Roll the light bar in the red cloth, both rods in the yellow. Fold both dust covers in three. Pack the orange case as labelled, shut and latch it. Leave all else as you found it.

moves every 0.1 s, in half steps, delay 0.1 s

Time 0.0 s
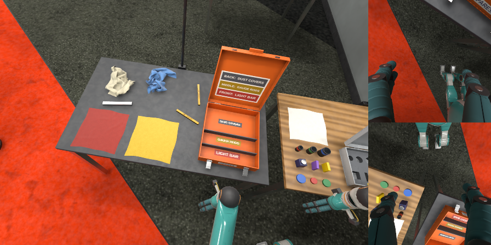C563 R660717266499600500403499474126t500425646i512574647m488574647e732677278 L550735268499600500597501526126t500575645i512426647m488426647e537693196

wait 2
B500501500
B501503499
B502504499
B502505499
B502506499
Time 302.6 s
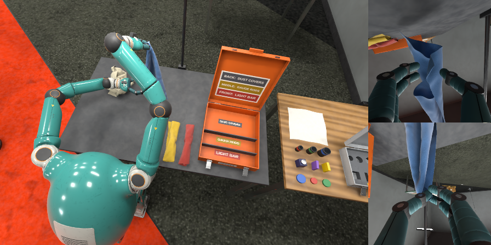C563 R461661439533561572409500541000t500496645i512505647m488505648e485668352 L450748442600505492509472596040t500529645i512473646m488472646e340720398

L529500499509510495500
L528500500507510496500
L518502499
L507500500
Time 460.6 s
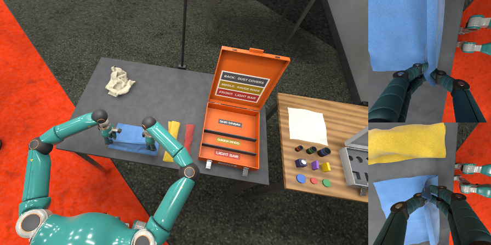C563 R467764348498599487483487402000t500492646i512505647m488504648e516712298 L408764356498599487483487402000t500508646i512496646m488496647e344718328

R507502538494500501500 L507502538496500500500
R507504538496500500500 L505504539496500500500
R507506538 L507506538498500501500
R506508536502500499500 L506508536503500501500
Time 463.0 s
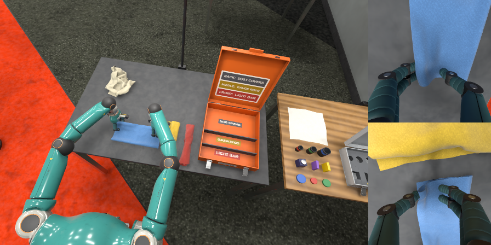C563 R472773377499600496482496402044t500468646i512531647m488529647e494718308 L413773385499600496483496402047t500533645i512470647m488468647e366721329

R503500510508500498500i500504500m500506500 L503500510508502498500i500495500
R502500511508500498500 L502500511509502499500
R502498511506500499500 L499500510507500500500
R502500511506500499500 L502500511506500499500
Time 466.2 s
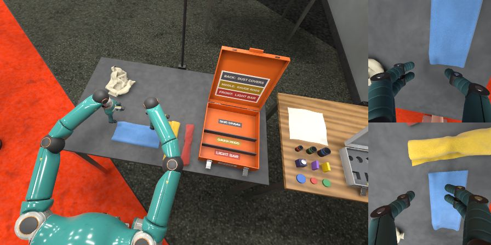C563 R472748381502599514483514403060t500461646i512538647m488538647e498705304 L414748389502599514483514403061t500539645i512462647m488462646e362708328

hold
hold
B504503500
B510508500
B517514499
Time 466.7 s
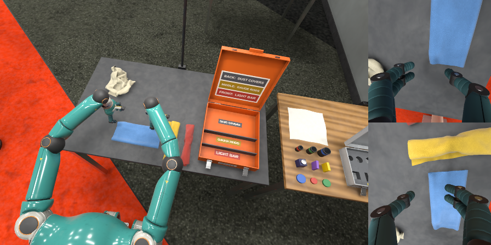C563 R472748381502599514483514403060t500461646i512538647m488538647e498705305 L414748389502599514483514403061t500539645i512462647m488462646e362708328

B524519499
B531523499
B536527499
B540531498
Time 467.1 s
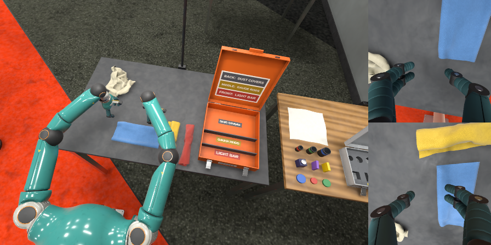C563 R467748392502599514482514403060t500461646i512538647m488538647e492705315 L408748400502599514483514403061t500539645i512462647m488462646e357708339

B543534498
B545536498
B546537499
B546536499
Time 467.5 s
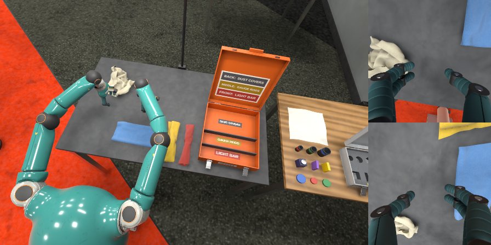C563 R456748412502599514482514403060t500461646i512538647m488538647e482705335 L398748421502599514482514403061t500539645i512462647m488462646e346708360

B545535498
B543533498
B540531498
B536528499
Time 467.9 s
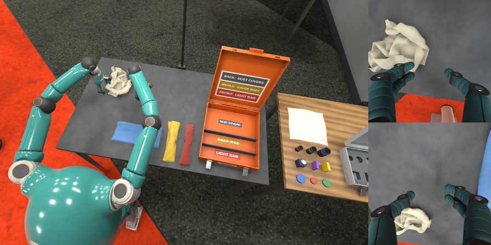C563 R446748433503599514481514403060t500461646i512538647m488538647e470705357 L387748442502599514482514403061t500539645i512462647m488462646e335708382

B530524499
B524519499
B517513499
B510508500
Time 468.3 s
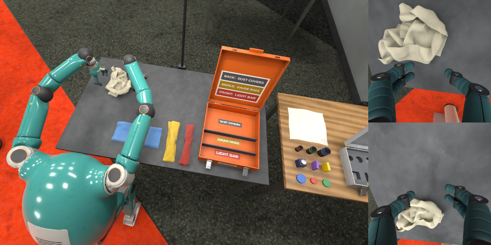C563 R438748449503599513481514403060t500461646i512538647m488538647e462705371 L380748458503599514481514403061t500539645i512462647m488462646e327708397

hold
hold
hold
hold
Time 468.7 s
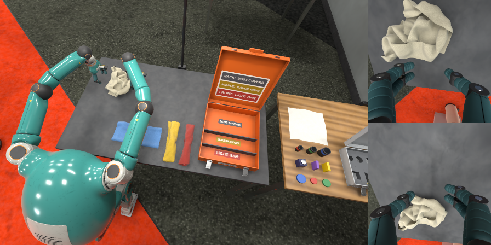C563 R437748451503599514481514403060t500461646i512538647m488538647e461705374 L378748460502599514481514403061t500539645i512462647m488462646e326708400

hold
hold
hold
L507514496497500499500t500498500i500502500m500502500
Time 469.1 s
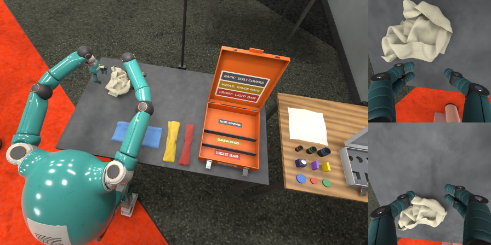C563 R437748451503599514481514403060t500461646i512538647m488538647e461705374 L378748460502599514481514403061t500539645i512462647m488462646e326708400

L514528492494500501500t500490500i500510500m500510500
L516536488492500502500t500488500i500512500m500512500
L518534487494498501500t500497500i500503500m500503500
L516534488494498501500t500487497i500510498m500510498
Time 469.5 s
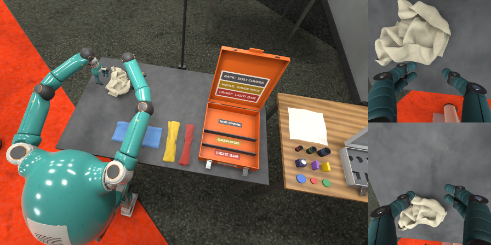C563 R437748451503599514481514403060t500461646i512538647m488538647e461705374 L381753459502599510481510402046t500532646i512469647m488468646e328710400

L517534490494500501500t500498500i500502500m500501500
L515536491491500501500t500487497i500510498m500509499
L514536492t500502501i500500501m500500501
L509538492t500503501
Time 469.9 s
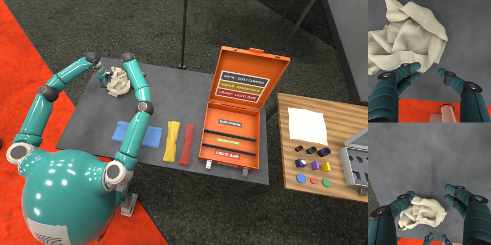C563 R437748451503599514481514403060t500461646i512538647m488538647e461705374 L384760456501600505482505402033t500524644i512475646m488474646e331714401

L506538494i500497501
L503540498
L504542500
L504540500
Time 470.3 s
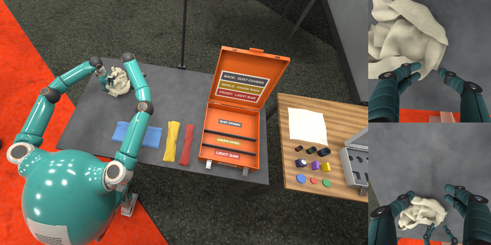C563 R437748451503599514481514403060t500461646i512538647m488538647e461705374 L385769455501600504482504402035t500527645i512475647m488474646e331719401

L503538498503500501500
L502524499
hold
hold
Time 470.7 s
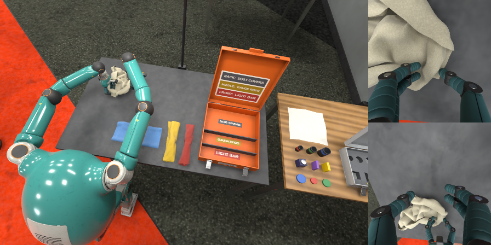C563 R437748451503599514481514403060t500461646i512538647m488538647e461705374 L386776455500600505482505402036t500527645i512474647m488474646e330722402

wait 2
Lt500496500i500504500m500504500
Lt500495500i500505500
Li500505500m500505500
Lt500495500i500505500m500505500
Lt500495500i500505500m500504500
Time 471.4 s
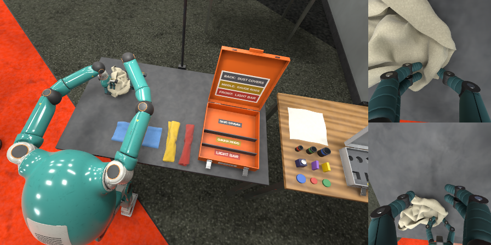C563 R437748451503599514481514403060t500461646i512538647m488538647e461705374 L386776455501600505482505402027t500523645i512478647m488478646e330722402

Lt500495500i500505500m500505500
Lt500495500i500506500m500505500
Lt500495500i500506500
Lt500495500i500506500m500505500
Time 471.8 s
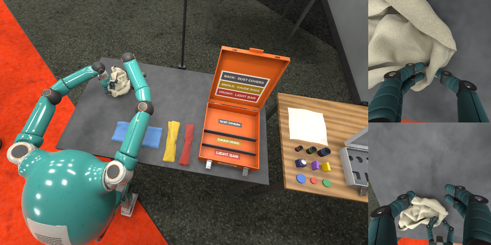C563 R437748451503599514481514403060t500461646i512538647m488538647e461705374 L386776455501600505482505402016t500517645i512484647m488484646e330722402

Lt500495500i500506500m500505500
Lt500495500i500506499
Lt500495500i500506499m500505500
Lt500495500i500506500m500505500
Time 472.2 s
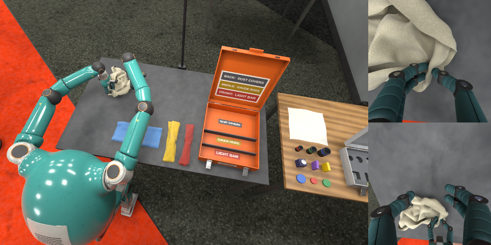C563 R437748451503599514481514403060t500461646i512538647m488538647e461705374 L386776455501600505482505402006t500512646i512490647m488488647e330722402

Lt500495500i500505500m500505500
Lt500494500i500506500m500505500
Lt500497499i500507499m500506500
Lt500498498i500505498m500507499
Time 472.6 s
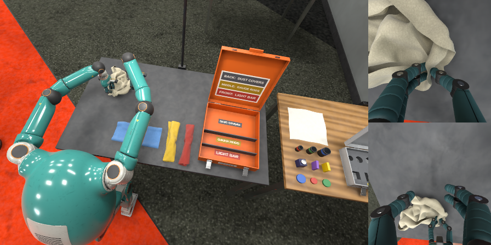C563 R437748451503599514481514403060t500461646i512538647m488538647e461705374 L386776455501600506482506402000t500509647i512492648m488491648e330722402

Lt500498498i500503498m500508499
Lt500489496i500508497m500507497
Lt500478489i500516492m500514492
Lt500469482i500524487m500521487
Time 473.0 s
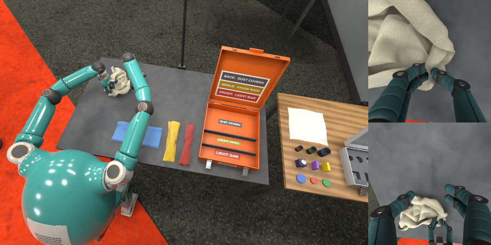C563 R437748451503599514481514403060t500461646i512538647m488538647e461705374 L386776455501600506482506402000t500510647i512494648m488495648e330722402

Lt500468480i500526485m500523486
hold
Li500525486
Lm500521488
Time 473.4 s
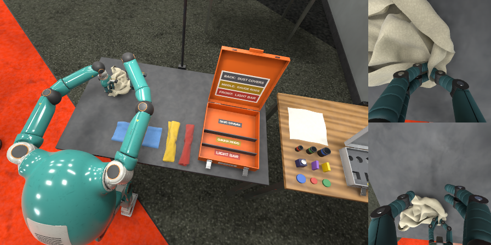C563 R437748451503599514481514403060t500461646i512538647m488538647e461705374 L386776455501600506482506402000t500507646i512495647m488496646e330722402

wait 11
R508498493502500508500t500505500i500495500m500495500 L498476497502500499500
R517494485502498515500 L499450494506500499500
R524492481504498519500t500505500i500495500m500495500 L499434494508500498500
R522492482504498519500t500505500i500495500m500495500 L499434494506500499500
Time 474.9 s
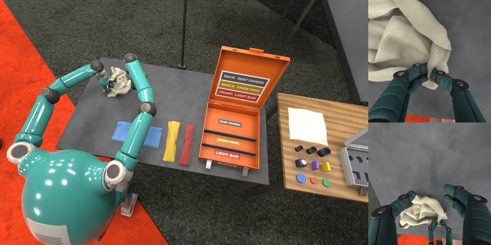C563 R438748450497599515481514403054t500464646i512535647m488535647e466706373 L386771454501600507482508402000t500507646i512495647m488496646e328720402

R520492483502500520500t500504499i500497499m500497499 L497436495506500499500
R516492483501500518500t500513497i500490498m500490498 L497436495506500499500
R514490485502500515500t500504499i500497499m500497499 L496434493510498497500
R511492484504500514500t500510498i500492499m500492499 L493432492511498496500
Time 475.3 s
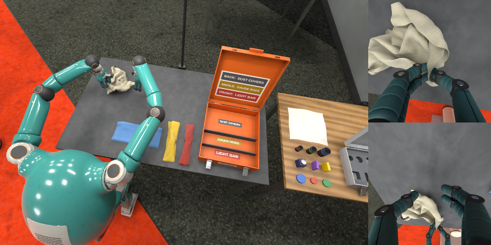C563 R442746446484597517480514403042t500471645i512530646m488530646e476707368 L385757453502599513482513402000t500507646i512495647m488496646e325713401

R510492485503500512500t500495501i500502501m500502501 L493430492513500494500
R508492486503500512500 L493430492512500493500
R507492489503500512500 L490430492512500493500
R506494487501500513500t500497501 L490432492511500496500
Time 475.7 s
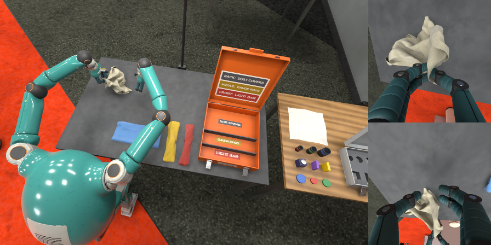C563 R444744443475595519478514403037t500473645i512527646m488527646e483709364 L384742452507597522484523404000t500507646i512495647m488496646e320706399

R506494487501498513500 L493430492511500496500
R506494487503498512500 L493432492512500493500
R509492488503500512500 L491432494512498493500
R506492487501500513500 L493430492513498494500
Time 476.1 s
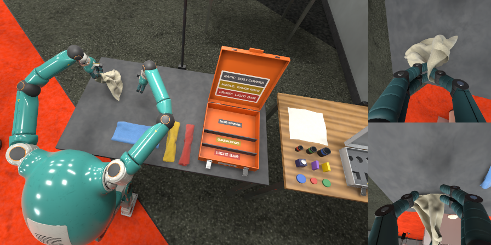C563 R445742440466592521478513403042t500470646i512528647m488528647e488710360 L382727450511595530485532406000t500507646i512495647m488496646e315699397

R507494489503500512500 L493430492513500494500
R506494487503500512500 L493428492513500494500
R506494487500500512500 L493426492515498493500
R505494490501500513500e516498483 L496426493518498491500
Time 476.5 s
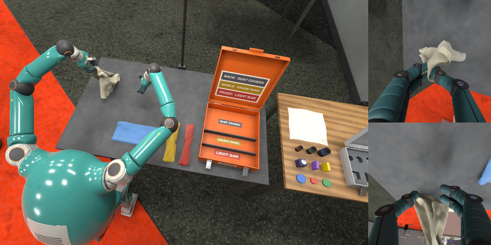C563 R446741437457588522476513404042t500470646i512528647m488528647e493712356 L381712449515591539487541410000t500507646i512495647m488496646e313693395

R505496490503500512500e517502482 L496424493521498492500
R504496488503500512500e517508485 L496424493521498492500
R504496491503500512500e515510486 L496422493521496492500
R504496491503500512500e516508483 L497422495519496493500
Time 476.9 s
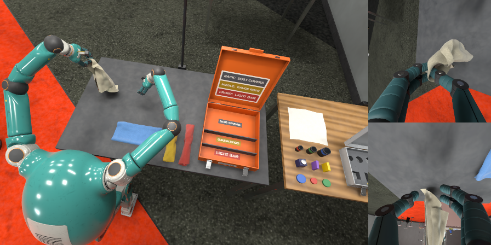C563 R447740435450583523475512404042t500470646i512528647m488528647e496713352 L380696448519583552492554416000t500507646i512495647m488496646e311687391

R505496490501500513500 L497422495519498493500
R505496490502500515500 L497424495520498490500
R503496489504500514500 L495424496520496490500
R503496489503500512500 L497428495519496493500
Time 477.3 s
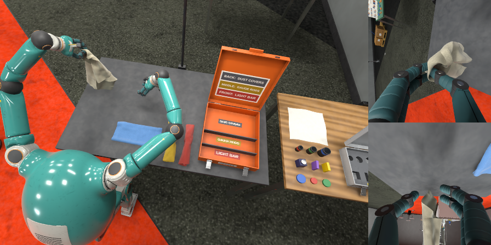C563 R448739433442577525474511404042t500470646i512528647m488528647e500715349 L379679447523573564497566425000t500507646i512495647m488496645e310681388

L500454496514498496500
L499484498
hold
hold
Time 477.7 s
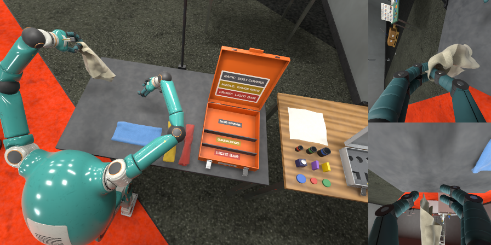C563 R448738432437574526473511404042t500470646i512528647m488528647e502716347 L379668446524566571501573432000t500507646i512495647m488497645e310678386

hold
hold
hold
hold
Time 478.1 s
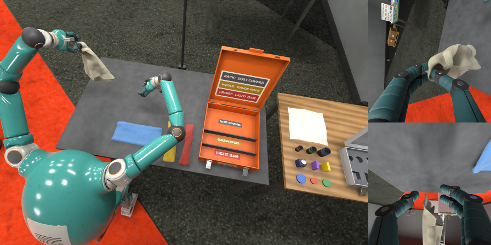C563 R448738432438574526473510404042t500470646i512528647m488528647e502716347 L379668446524566571501573432000t500507646i512495647m488497645e310678386

hold
hold
hold
hold
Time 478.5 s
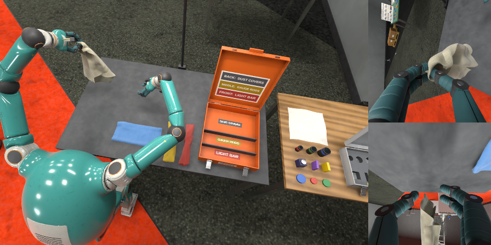C563 R448738432438574526473510404042t500470646i512528647m488528647e502716347 L379669446524566571501573432000t500507646i512495647m488497645e310678386

hold
hold
hold
hold
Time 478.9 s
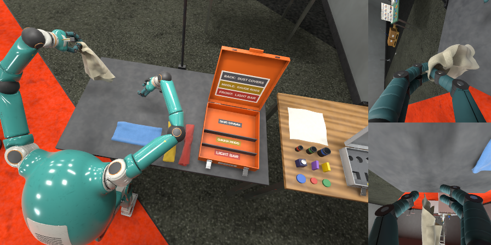C563 R448738432438574526473510404042t500470646i512528647m488528647e502716347 L379669446524566571501573432000t500507646i512495647m488497645e310678386

hold
hold
hold
hold
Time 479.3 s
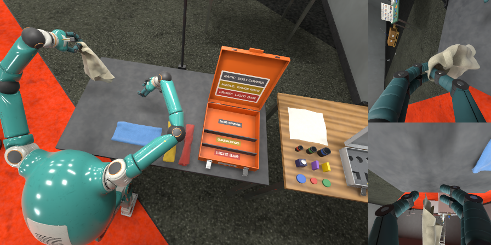C563 R448738432438574526473510404042t500470646i512528647m488528647e502716347 L379669446524566571501573432000t500507646i512495647m488497645e310678386

hold
hold
hold
hold
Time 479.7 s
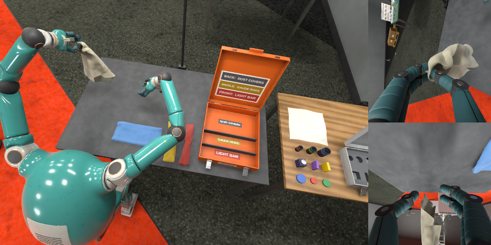C563 R448738432438574526473510404042t500470646i512528647m488528647e502716347 L379669446524566571501573432000t500507646i512495647m488497645e310678386

hold
hold
hold
hold
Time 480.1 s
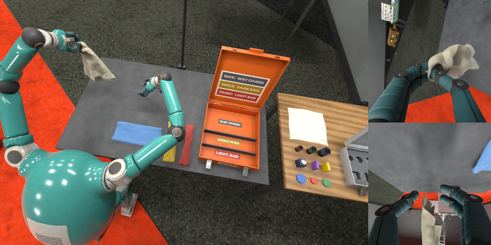C563 R448738432438574526473510404042t500470646i512528647m488528647e502716347 L379669446524566571501573432000t500507646i512495647m488497645e310678386

hold
hold
hold
hold
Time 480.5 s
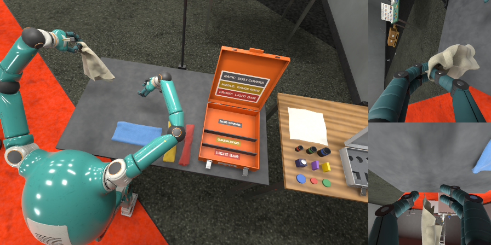C563 R448738432438574526473510404042t500470646i512528647m488528647e502716347 L379669446524566571501573432000t500507646i512495647m488497645e310678386

hold
hold
hold
hold
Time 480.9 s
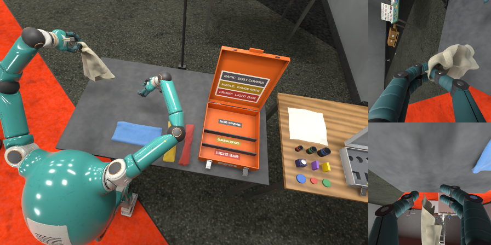C563 R448738432438574526473510404042t500470646i512528647m488528647e502716347 L379669446524566571501573432000t500507646i512495647m488497645e310678386

hold
hold
hold
hold
hold
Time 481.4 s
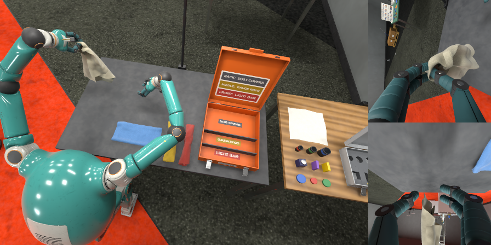C563 R448738432438574526473510404042t500470646i512528647m488528647e502716347 L379669446524566571501573432000t500507646i512495647m488497645e310678386

hold
hold
hold
hold
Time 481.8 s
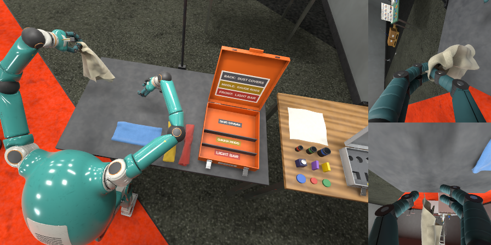C563 R448738432438574526473510404042t500470646i512528647m488528647e502716347 L379669446524566571501573432000t500507646i512495647m488497645e310678386

hold
hold
hold
hold
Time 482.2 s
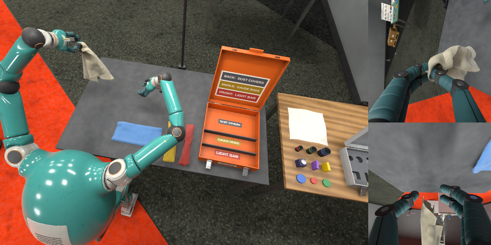C563 R448738432438574526473510404042t500470646i512528647m488528647e502716347 L379669446524566571501573432000t500507646i512495647m488497645e310678386

hold
hold
hold
hold
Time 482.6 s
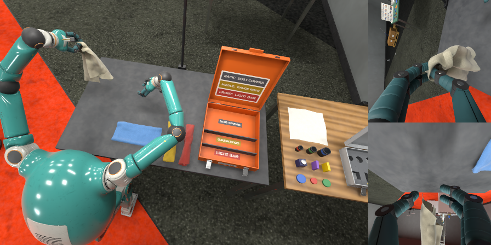C563 R448738432438574526473510404042t500470646i512528647m488528647e502716347 L379669446524566571501573432000t500507646i512495647m488497645e310678386

hold
hold
hold
hold
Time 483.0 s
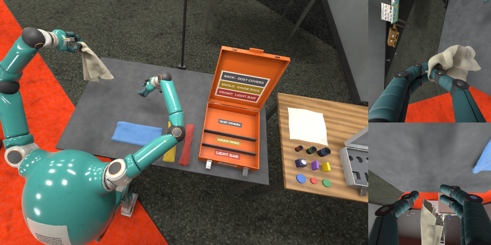C563 R448738432438574526473510404042t500470646i512528647m488528647e502716347 L379669446524566571501573432000t500507646i512495647m488497645e310678386

hold
hold
hold
hold
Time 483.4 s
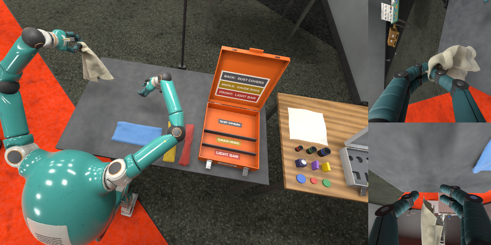C563 R448738432438574526473510404042t500470646i512528647m488528647e502716347 L379669446524566571501573432000t500507646i512495647m488497645e310678386

hold
R476510514501500506500
R454518528504500514500
R444522534503498517500
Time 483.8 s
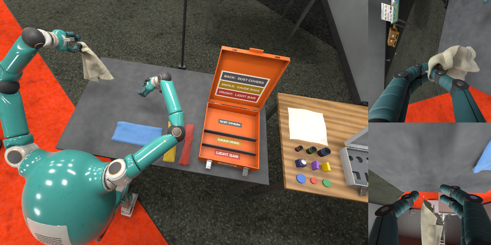C563 R445740434435572526473510404042t500470646i512528647m488528647e500719349 L379668446524566571501573432000t500507646i512495647m488497645e310678386

R445520536503500517500
R444522534502500515500e477522528
R442520532502500515500e475518529
R444522531505502516500
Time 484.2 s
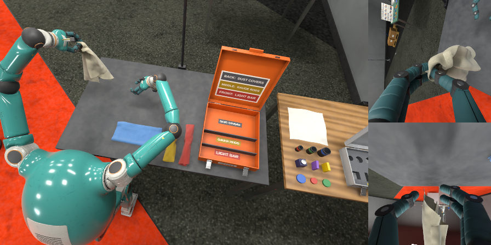C563 R432744441427563527472509404042t500470646i512528647m488528647e495724356 L379668446524566571501573432000t500507646i512495647m488497645e310678386

R445526533505502516500
R445524533505502516500
R442524532505504516500
R444524531505504516500
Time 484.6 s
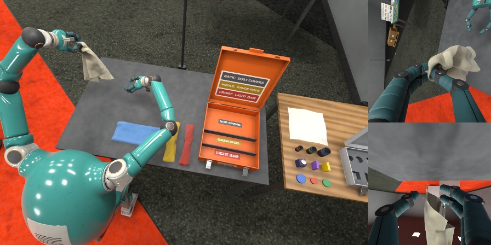C563 R422748447421555529471508405042t500470646i512528647m488528647e491729360 L379669446524566571501573432000t500507646i512495647m488497645e310678386

R449522531504504514500e471526522
R467514520503502510500
hold
R500500500
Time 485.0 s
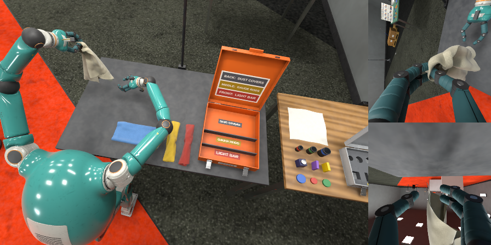C563 R411752453417546532468508406042t500470646i512528647m488528647e485735364 L379669446524566571501573432000t500507646i512495647m488497645e310678386

hold
hold
hold
hold
hold
